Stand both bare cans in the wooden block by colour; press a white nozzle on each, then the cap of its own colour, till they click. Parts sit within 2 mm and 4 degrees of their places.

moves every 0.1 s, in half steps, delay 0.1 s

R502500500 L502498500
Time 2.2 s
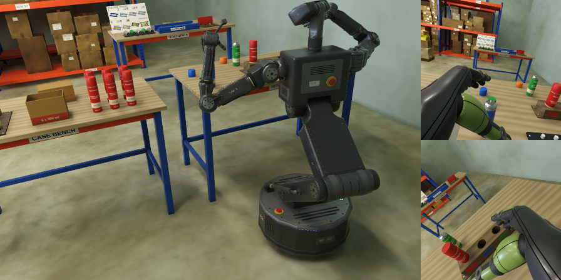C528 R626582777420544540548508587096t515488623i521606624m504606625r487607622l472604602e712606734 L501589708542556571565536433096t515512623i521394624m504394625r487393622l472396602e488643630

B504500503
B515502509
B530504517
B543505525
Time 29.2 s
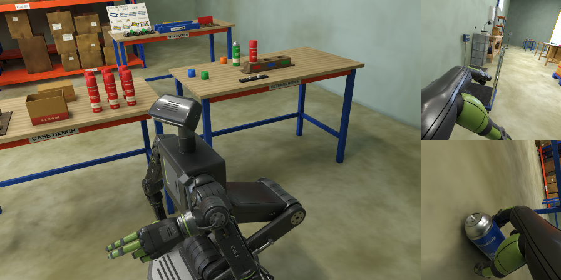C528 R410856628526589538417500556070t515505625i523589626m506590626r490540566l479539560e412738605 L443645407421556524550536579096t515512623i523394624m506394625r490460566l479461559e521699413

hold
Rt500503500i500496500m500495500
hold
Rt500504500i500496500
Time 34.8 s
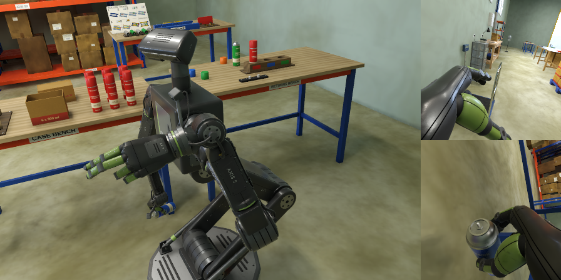C528 R411800628526589537417500556045t515513624i526572626m507573624r490543556l478542551e412682604 L443589407421556524550536579096t515512623i523394624m506394625r490460566l479461559e520643413

R495478495
R488456490
R472434480496500503500
R460420468492498503500
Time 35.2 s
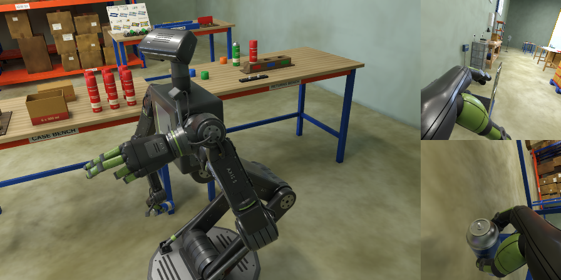C528 R408792626525590537417500556045t515513624i526572626m507573624r490543556l478542551e405675610 L443589407421556524550536579096t515512623i523394624m506394625r490460566l479461559e520643413

R453412461490498504500e438432543
R450412456488498504500e443430538
R448412454488498504500e456434538 L498498498
R447414452488498504500e465436536
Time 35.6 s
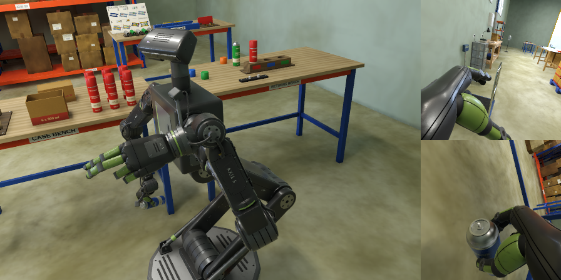C528 R397773616521593530416501555045t515513624i526572626m507573624r490543556l478542551e393660619 L442589407421556524550536579096t515512623i523394624m506394625r490460566l479461559e520643413

R447414452487498506500e473438533
R449416452487498506500t505533493i495473491m500494499e481440532
R449416452487496506500e487442529
R447416450487496506500e488444526
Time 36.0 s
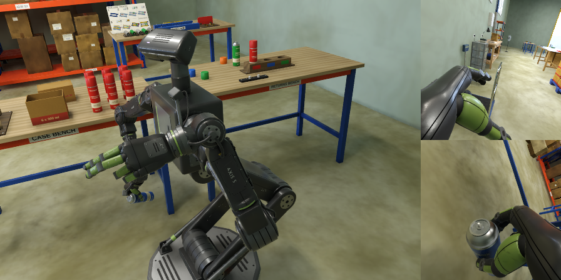C528 R385755606515597521415502553045t516513625i525572626m507573624r490543556l478542551e388647627 L442589407421556524550536579096t515512623i523394624m506394625r490460566l479461559e520643413

R449416450487498506500e492448526
R451416447485498507500e495452521
R449416448485496507500
R451418447485496507500
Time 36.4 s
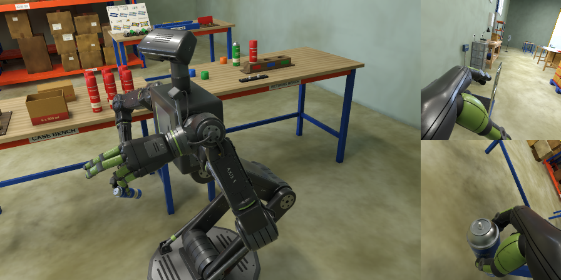C528 R374737594510599511414503551045t517513625i525572626m507573624r490543556l478542551e387636632 L442589407421556524550536579096t515512623i523394624m506394625r490460566l479461559e520643413

R450418445485498507500
R450418443485498507500
R452420443485496507500
R452420443485496509500
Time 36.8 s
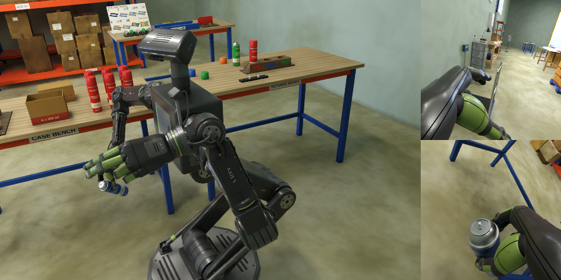C528 R363720582505600499412504548045t517513625i525572626m507573624r490543556l478542551e388629634 L442589407421556524550536579096t515512623i523394624m506394625r490460566l479461559e521643413

R452420441485496509500
R454418441485496507500
R456416440485498507500e487478492
R458418442485498509500e484478490
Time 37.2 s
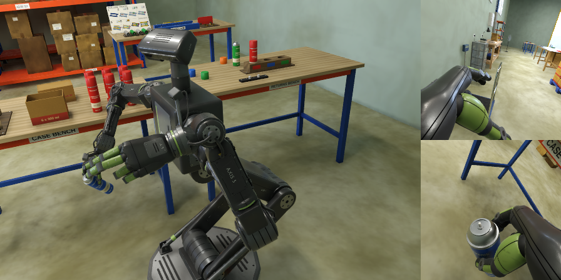C528 R353703569499599488411504546045t516513625i525572626m507573624r490543556l478542551e386625633 L442589407421556524550536579096t515512623i523394624m506394625r490460566l479461559e521643413

R460418440483496509500e483480485
R464416441483496507500
R468414442485496507500
R470410442485498509500
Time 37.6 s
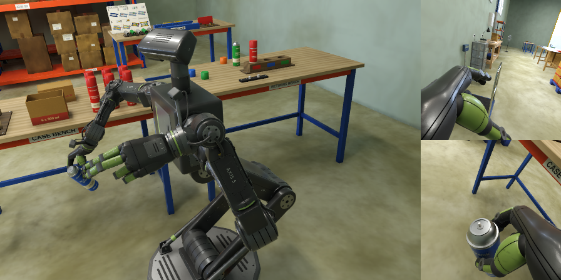C528 R345685555494597476410504543045t516513625i525572626m507573624r490543556l478542551e382621630 L442589407421556524550536579096t515512623i523394624m506394625r490460566l479461559e521643413

R476410443485498509500
R481406446485496507500
R488404449483496507500e485476482
R492402453483498509500e483470481
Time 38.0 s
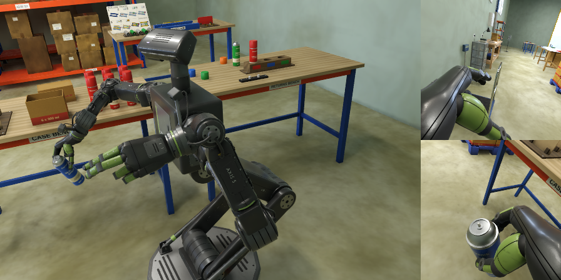C528 R340665543489593465409504540045t516513625i525572626m507573624r490543556l478542551e378617626 L442589407421556524550536579096t515512623i523394624m506394625r490460566l479461559e520643413

R498400454485498509500
R505400457487496506500
R510396460485496507500
R514398463485496507500
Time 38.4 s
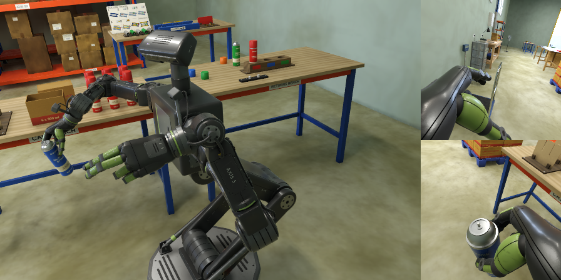C528 R341643533484588455408503538045t516513625i525572626m507573624r490543556l478542551e374611621 L442589407421556524550536579096t515512623i523394624m506394625r490460566l479461559e521643413

R519398466485496507500
R523398468487498506500e488458474
R526398471487498506500
R526396473487498506500
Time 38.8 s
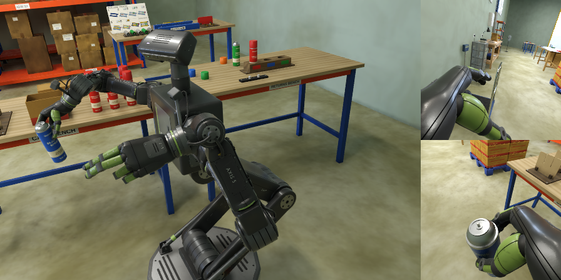C528 R345621525481582446407502536045t516513625i525572626m507573624r490543556l478542551e372603615 L442589407421556524550536579096t515512623i523394624m506394625r490460566l479461559e521643413

R528398475487496506500
R529394477487496506500
R529396479487498506500e499448472
R529398481487498506500
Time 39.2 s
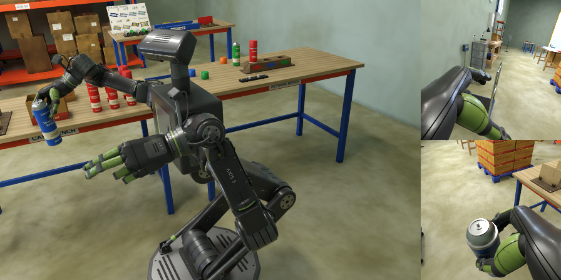C528 R351598519478575438406501534045t516513625i525572626m507573624r490543556l478542551e370594609 L442589407421556524550536579096t515512623i523394624m506394625r490460566l479461559e521643413

R526412486490498504500
R520430488492498503500
R511458494
hold
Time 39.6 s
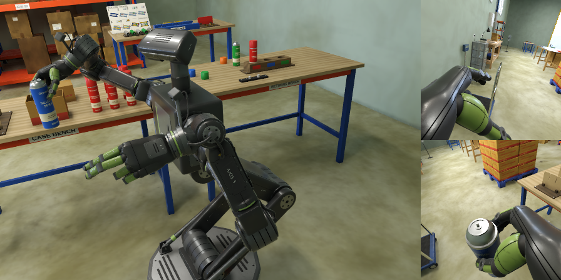C528 R356583516477571434405500533045t516513625i525572626m507573624r490543556l478542551e371586604 L442589407421556524550536579096t515512623i523394624m506394625r490460566l479461559e520643413

hold
hold
hold
hold
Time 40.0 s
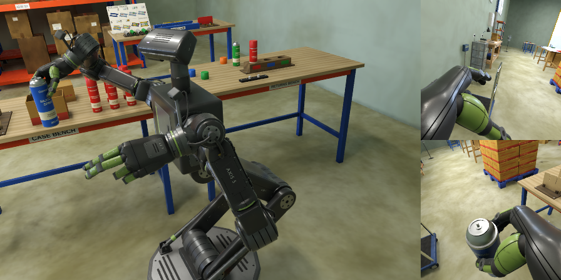C528 R356583516477571434405500533045t516513625i525572626m507573624r490543556l478542551e371586604 L442589407421556524550536579096t515512623i523394624m506394625r490460566l479461559e520643413

R499498504
hold
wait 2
B498499498
B493495490
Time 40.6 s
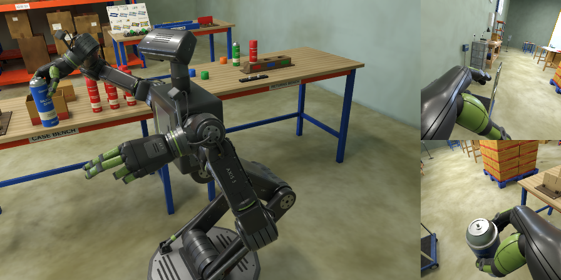C528 R356583516477571434405500533045t516513625i525572626m507573624r490543556l478542551e371586604 L442589407421556524550536579096t515512623i523394624m506394625r490460566l479461559e520643413

B486489479
R502496510498500500500 B478483468
B470477459
B463473449
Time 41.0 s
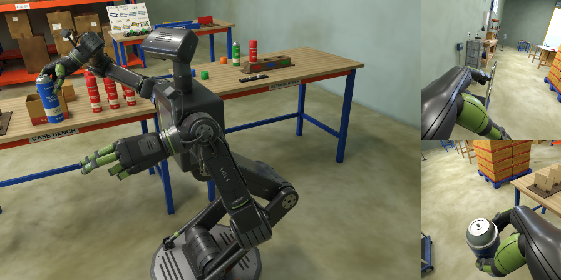C528 R358584533472571435408500539045t516513625i525572626m507573624r490543556l478542551e383587624 L437589417423556530555536575096t515512623i523394624m506394625r490460566l479461559e515642419

B457469441
B453467435
B449464429
B446462424
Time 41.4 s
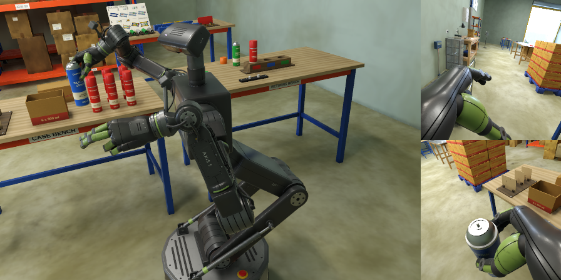C528 R372584574461571441417500555045t516513625i525572626m507573624r490543556l478542551e414587660 L429589447430556543568536564096t515512623i523394624m506394625r490460566l479461559e505643435

B444461422
R505496503 B443461422
Ri495472490m501495498 B444461424
B446462425
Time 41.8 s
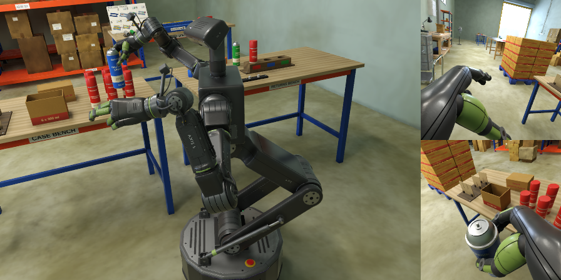C528 R400584623448571452432500573045t516513625i525572626m507573624r490543556l478542551e462587696 L425589485442556558581536546096t515512623i523394624m506394625r490460566l479461559e497643456

B449465429
Rt504534492i499474491m500495499 B453467435
B458470442
B464474450
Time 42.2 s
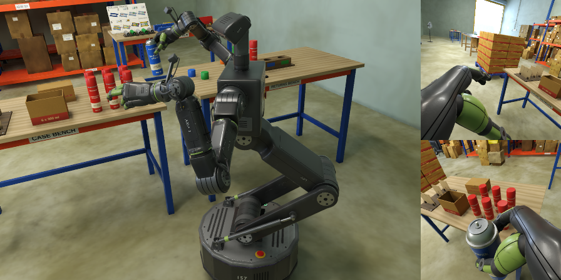C528 R435583658439571464449500586045t516512625i521572626m508573624r490543556l478542551e507587717 L431589519455556569589536528096t515512623i523394624m506394625r490460566l479461559e494643475

B470478458
B478483468
B486489479
B493495490
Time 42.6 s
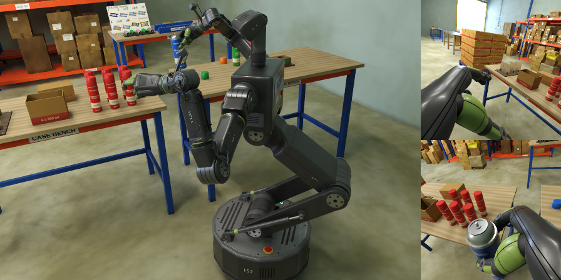C528 R457583675435571471459500591045t515512625i521572626m508573624r490543556l478542551e532587724 L437589537463556574591537518096t515512623i523394624m506394625r490460566l479461559e494643484

B499496494
B503490489
B505480478
B506470466
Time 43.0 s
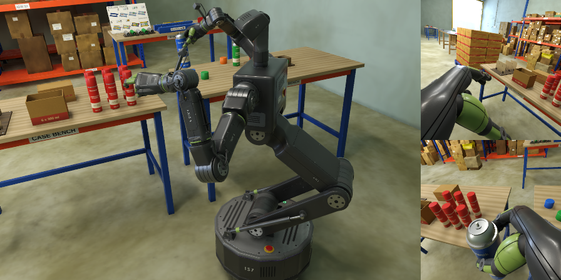C528 R459583679435571474462499592045t515512625i521572626m508573624r490543556l478542551e538587729 L435590542466556576592536515096t515512623i523394624m506394625r490460566l479461559e490643491

B507461456
B509453447
B510447440
B510442433
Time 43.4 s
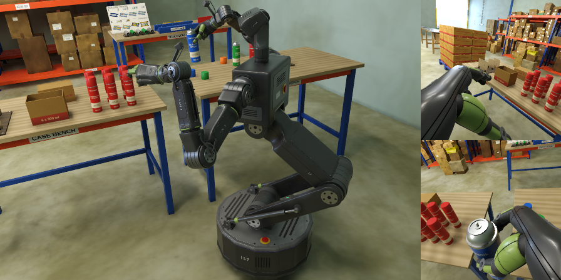C528 R476583711432571483475500597045t515512625i521572626m508573624r490543556l478542551e562587749 L432589578477556579593536502096t515512623i523394624m506394625r490460566l479461559e478642521

B510437428
B511434425
B511432423
B511432423
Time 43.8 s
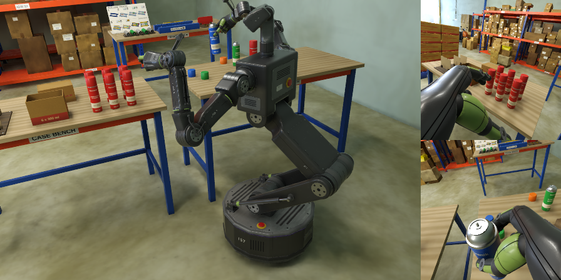C528 R509584751430571498497500600045t515512625i521572626m508573624r490543556l478542551e602587770 L437589632495556582591536481096t515512623i523394624m506394625r490460566l479461559e470642566

B511433423
B511436427
B510440431
B510445437
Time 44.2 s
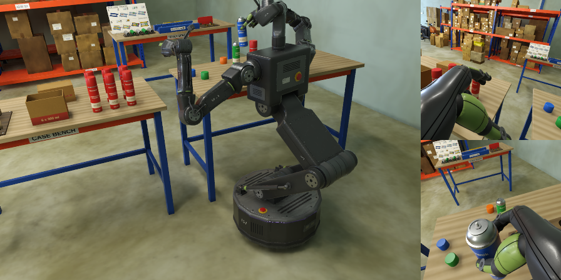C528 R551584785431571514520500598045t515512625i521572626m508573624r490543556l478542551e645587782 L454589685513556581585536461096t515512623i523394624m506394625r490460566l479461559e471643613

B509451444
B508459454
B506468463
B505477473
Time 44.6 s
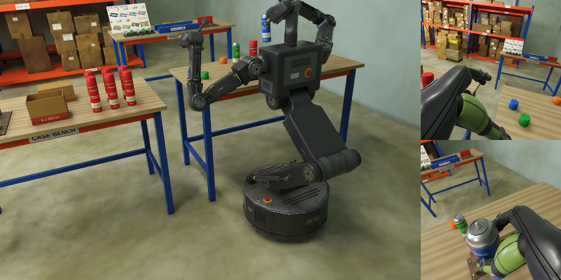C528 R586584803434571525535500594045t515512625i521572626m508573624r490543556l478542551e675587785 L474589719526557578577536448096t515512623i523394624m506394625r490460566l479461559e478643642

B503486483
hold
Rt504534492i500474492m498495499
hold
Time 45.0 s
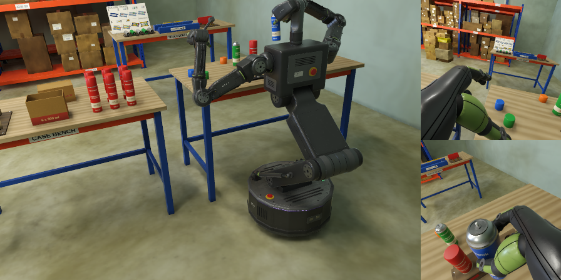C528 R595584806435571527539500592045t515512625i521572626m508573624r490543556l478542551e681586785 L480589727529557577575536445096t515512623i523394624m506394625r490460566l479461559e480643648

hold
hold
R505502505
R501514518t507531493i495478493
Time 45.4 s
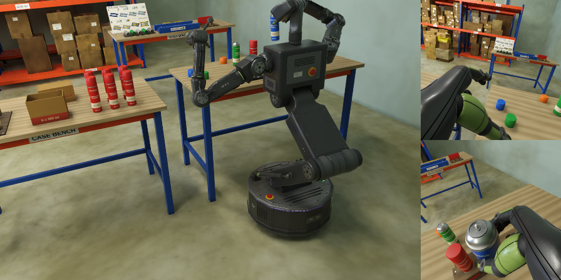C528 R594583806435571527539500592045t513513625i526571626m506574624r490543556l478542551e680587785 L479589727529556577575536445096t515512623i523394624m506394625r490460566l479461559e480643648

R496530535t507529494m500495499
R495546554500500502500t507528495i496479494m500496499
R494556564t505527495i498479494m500497499
R493562568500500502500
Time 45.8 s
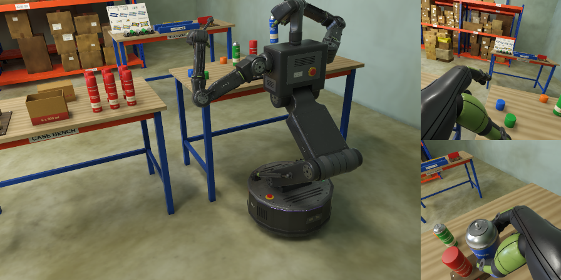C528 R593591814435571527539500592045t515512625i524572626m506573624r490543556l478542551e682594786 L479589727529556577575536445096t515512623i523394624m506394625r490460566l479461559e480643648

R493562568t504526495
R493564566500500502500
R494564560e509536503
R497558541e510528500
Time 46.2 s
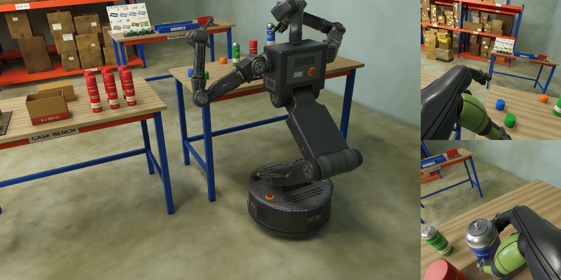C528 R591606829434570527538501592045t515512625i525571626m506574624r490543556l478542551e684603787 L479589727529556577575536445096t515512623i523394624m506394625r490460566l479461559e480643648

R499548520502500502500e510524498
R501528508e506516499
R502508502e500506500
Re500498500
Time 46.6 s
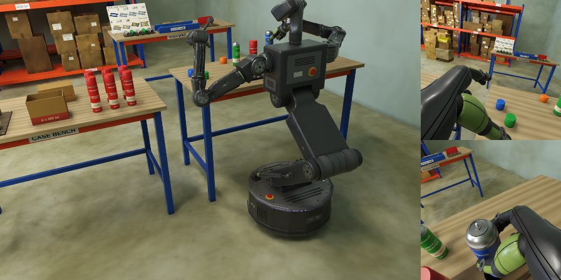C528 R590615834433569528538500592045t515512625i525571626m506574624r490543556l478542551e685606787 L479589727529556577575536445096t515512623i523394624m506394625r490460566l479461559e480643648

hold
hold
Rt505525496i497478494m501498500
R502496498
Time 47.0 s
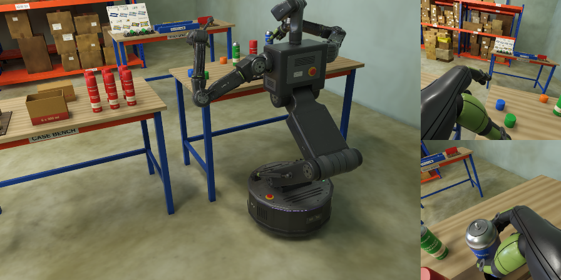C528 R590615834433569528538500592045t515512625i525571626m506574624r490543556l478542551e685606787 L479589727529556577575536445096t515512623i523394624m506394625r490460566l479461559e480643648

hold
R502496498
hold
hold
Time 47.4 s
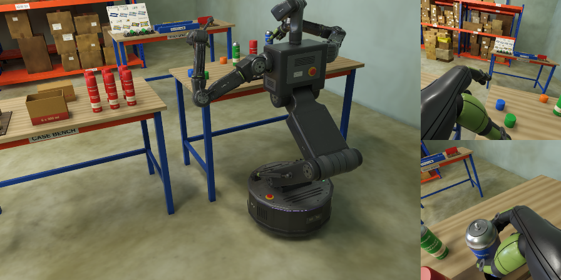C528 R590615833433569528538500592046t515512625i525571626m507574624r490543556l478542551e685606787 L479589727529556577575536445096t515512623i523394624m506394625r490460566l479461559e480643648

R493514495499500504500
R486534490499500508500
R489548494
R498550498
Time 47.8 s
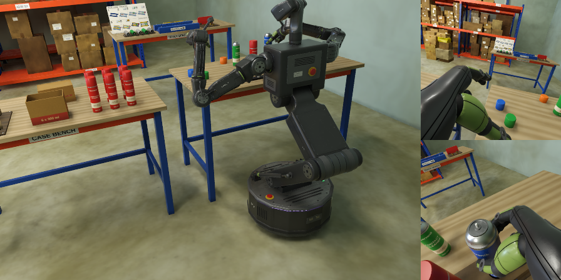C528 R588621832431567528538501592046t515512625i525571626m507574624r490543556l478542551e685610788 L479589727529556577575536445096t515512623i523394624m506394625r490460566l479461559e480643648

R502552500t506525496i496477493e510520496
R504550499e510516496
R502540500
R502528500
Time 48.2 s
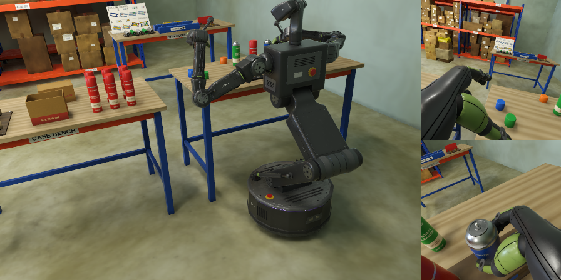C528 R588632832431567528538501592046t515512625i524571626m507574624r490543556l478542551e686614787 L479589727529556577575536445096t515512623i523394624m506394625r490460566l479461559e479643648

R502514498
hold
hold
hold
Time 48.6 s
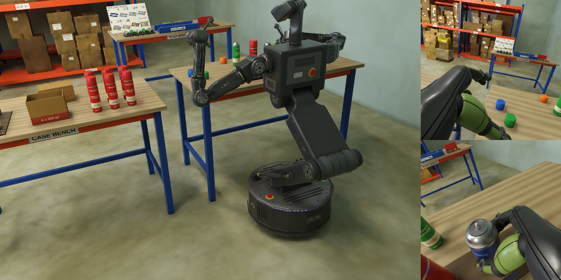C528 R588634832431567528538501592046t516512625i524571626m507574624r490543556l478542551e686615787 L479589727529556577575536445096t515512623i523394624m506394625r490460566l479461559e479643648

Rt504519498i498483496
Rt501507500i499494499m500499500
Rt500499500i500501500m500501500
Rt500497500i500503500m500504500
Rt501496500i500505500m500506500
Rt500486499i499523498m500517501r500498504l500499502
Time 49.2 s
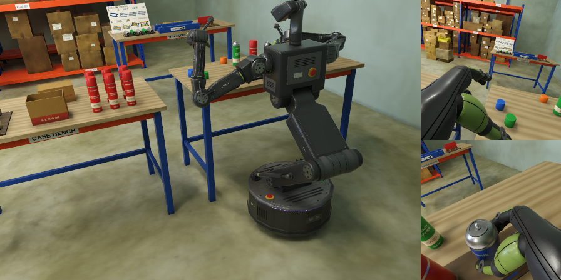C528 R588634832431567528538501592053t515509625i524575626m507577624r490543556l478542551e686615787 L479589727529556577575536445096t515512623i523394624m506394625r490460566l479461559e479643648

Rt500485499i499524498m500519501r500499504l501498505
Rt500491500i500517499r500498507l500499504
Rt500498500
Rm499502500r500500504l500500502
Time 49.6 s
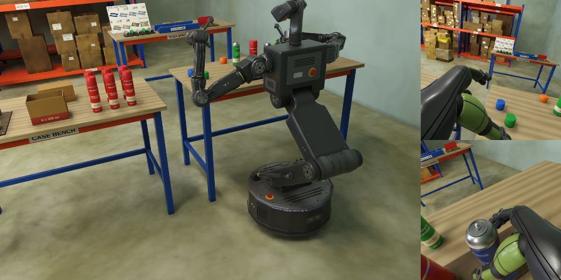C528 R588634832431567528538502592086t515496624i524597625m507596625r490540562l478540556e686615787 L479589727529556577575536445096t515512623i523394624m506394625r490460566l479461559e479643648

Ri500499500r500500502
R502498502r500500502
R502496502r500500502l501500502
Rr500500502
R504492499
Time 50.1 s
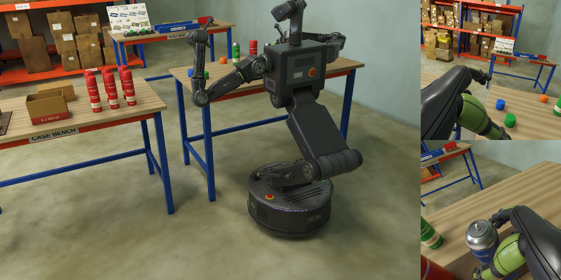C528 R588634832431567527538502592085t515497624i524596625m506596625r490541565l478540558e686615787 L479589727529556577575536445096t515512623i523394624m506394625r490460566l479461559e479643648

R517472493l500499501
R529448489
R531420489493500493500
R522404496486500486500e487440504
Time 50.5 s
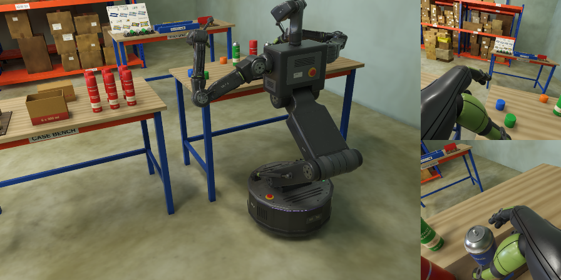C528 R592626831432568527539502592085t515497624i524596625m506596625r490540566l478539559e689610785 L479589727529556577575536445096t515512623i523394624m506394625r490460566l479461559e479643648

R487410520485498482500
R455428546485494480500
R434452566487488480500
R428468577491484481500
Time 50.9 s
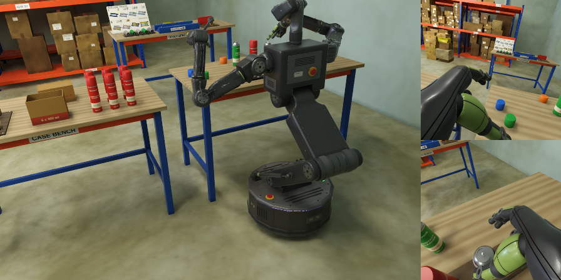C528 R587609836441579517536508593085t515497624i524596625m506596625r490540566l478539559e673599791 L479589727529556577575536445096t515512623i523394624m506394625r490460566l479461559e480643648

R423480576495480485500
R420480568500476486500e396472507
R416482559504472489500e398472499
R413486549509470492500
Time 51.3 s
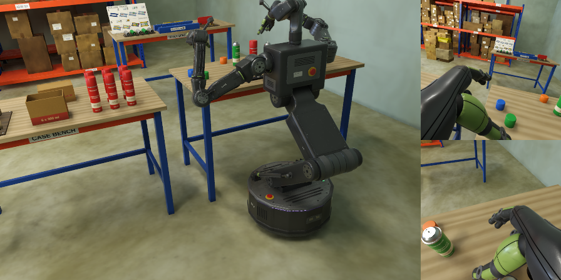C528 R570604851449586504521508598085t515497624i524596625m506596625r490540566l478539559e650592793 L479589727529556577575536445096t515512623i523394624m506394625r490460566l479461559e480643648

R410500541509468494500
R413514535510470496500
R429534524510478498500
R451544512506488499500
